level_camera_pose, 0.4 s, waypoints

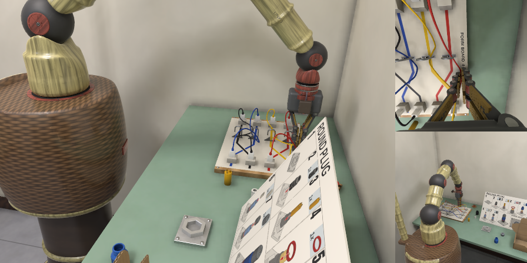R 307 496 893, -1 100 0, 97 1 -23, 1. Camera 531, 0 45 89, 100 0 0
R577624473499600500597501477001

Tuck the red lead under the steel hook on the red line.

R583624473499600500599501485000
